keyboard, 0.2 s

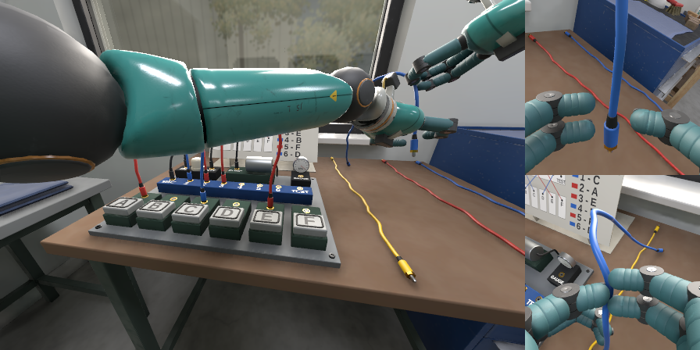R 308 -31 403, -32 59 74, 92 2 39, 0, tips 0 -11 130, 12 5 131, -12 3 131. L 317 70 362, 86 32 39, 48 -28 -83, 25, tips 0 22 129, 12 -21 131, -12 -21 130. Base. Head 0 23. Camera 251, 0 39 92, 100 0 0

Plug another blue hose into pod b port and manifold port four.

-
